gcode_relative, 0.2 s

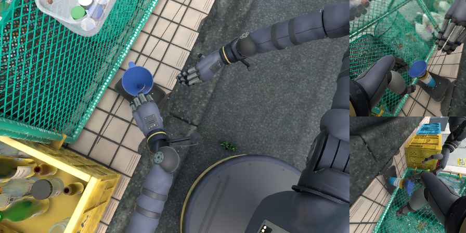R 448 -420 198, 76 -9 -65, 8 100 -4, 96, tips 15 -11 123, 21 104 125, 4 105 125, -13 105 122, -28 103 103. L 516 -223 239, 39 -29 -87, -61 63 -48, 52, tips 15 -13 124, 21 -80 126, 4 -80 125, -12 -80 122, -27 -83 110. Camera 359 -84 1058, 8 -17 -98, -91 -41 0

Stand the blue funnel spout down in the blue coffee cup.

T2 G91 G1 X-18.3 Y18.9 Z16.8 A0.0 B0.0 C0.0 S51.9
